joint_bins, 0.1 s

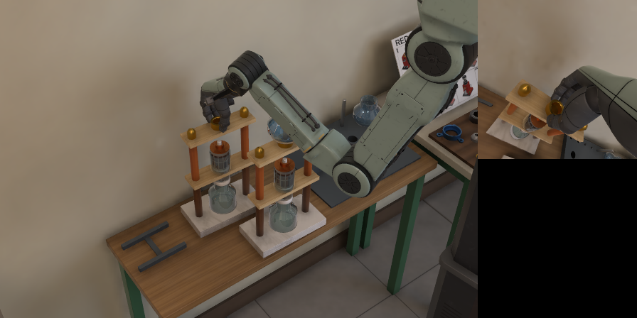R joints -10 13 110 -14 -89 20, 633 62 346, 0 0 -100, 97 -26 0, 30, tips 20 32 149, 31 81 150, 9 81 149, -14 52 68. Torso joints 790. Base. Camera -410 994 1509, 53 -51 -68, -71 -71 -2

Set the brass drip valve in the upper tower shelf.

128 128 128 128 128 128 34 127 122 130 128 131 129 128 131 129 128 128 128 128 128 128 128
